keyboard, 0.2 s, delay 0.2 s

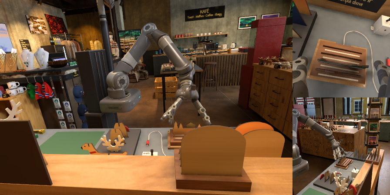R 175 359 669, -9 79 -61, -99 -11 0, 152, tips 0 -92 176, 30 122 160, 0 91 178, -30 124 158. Base. Camera 454, -3 32 95, 100 8 0

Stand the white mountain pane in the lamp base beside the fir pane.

> d25 r20 s5 i5 q15 j8
